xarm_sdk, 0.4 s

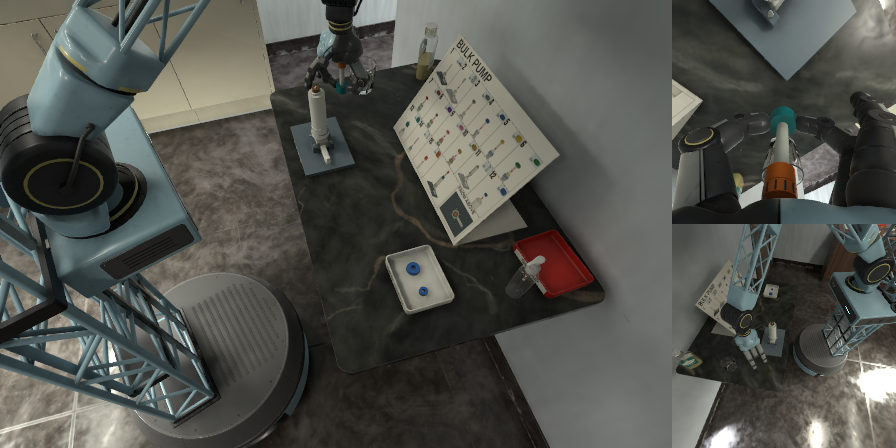R 696 235 841, -1 2 -100, -44 90 2, 28, tips 0 -28 158, 30 95 176, 0 23 160, -30 95 176. Camera 202 -561 1551, 27 48 -83, 84 -54 -4
arm.set_servo_cartesian([695.6, 235.1, 841.2, 178.8, -0.2, -154.1])
arm.set_gripper_position(154)
arm.move_thumb(0.0, -28.0, 157.9)
arm.move_index(30.3, 94.5, 176.4)
arm.move_middle(0.0, 22.8, 159.8)
arm.move_ring(-30.3, 94.6, 176.4)

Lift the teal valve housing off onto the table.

arm.set_servo_cartesian([720.6, 252.6, 766.4, 178.8, -0.2, -176.3])
arm.set_gripper_position(67)
arm.move_thumb(0.0, -22.8, 156.5)
arm.move_index(30.3, 94.4, 176.4)
arm.move_middle(0.0, 14.8, 155.9)
